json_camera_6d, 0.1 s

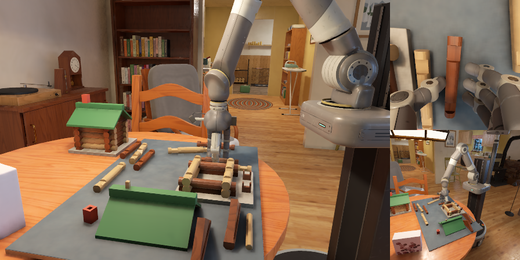R 79 96 1020, -1 96 27, 18 -26 95, 30, tips 0 -28 175, 30 26 178, 0 25 178, -30 26 178. Base. Camera 404, 2 -96 -27
{"arm": {"position": [0.079, 0.096, 1.020], "rotation": [-0.983, -0.059, 0.172, 0.182, -0.263, 0.948], "gripper": 0.030, "thumb": [0.000, -0.028, 0.175], "index": [0.030, 0.026, 0.178], "middle": [0.000, 0.025, 0.178], "ring": [-0.030, 0.026, 0.178]}, "base": [0.000, 0.000, 0.000]}

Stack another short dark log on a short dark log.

{"arm": {"position": [0.079, 0.099, 1.019], "rotation": [-0.983, -0.060, 0.172, 0.182, -0.264, 0.947], "gripper": 0.028, "thumb": [0.000, -0.029, 0.176], "index": [0.030, 0.021, 0.178], "middle": [0.000, 0.021, 0.178], "ring": [-0.030, 0.022, 0.178]}, "base": [0.000, 0.000, 0.000]}
